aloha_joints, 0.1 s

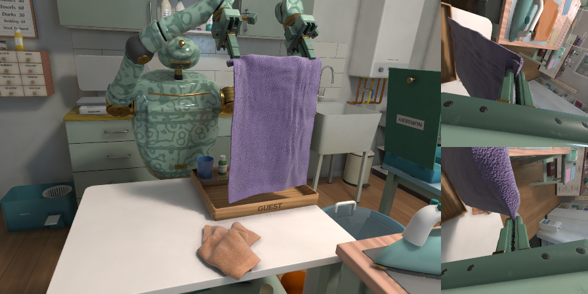R joints 147 -10 -80 52 -140 120 -69, 569 77 486, 71 0 -70, 70 0 71, 4. L joints 149 50 -85 87 127 -115 -15, 575 316 488, 72 0 -70, 70 1 72, 6. Torso joints 209. Base. Camera 1315 -214 495, -89 31 -32, 32 95 4
[2.600, 0.876, -1.490, 1.515, 2.219, -2.004, -0.262, 0.05, 2.567, -0.171, -1.388, 0.912, -2.440, 2.092, -1.212, 0.03, 0.209, 0.000, 0.000, 0.000]

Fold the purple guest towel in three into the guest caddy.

[2.596, 0.897, -1.484, 1.503, 2.214, -2.014, -0.291, 0.07, 2.574, -0.227, -1.389, 0.838, -2.437, 2.075, -1.219, 0.00, 0.209, 0.000, 0.000, 0.000]
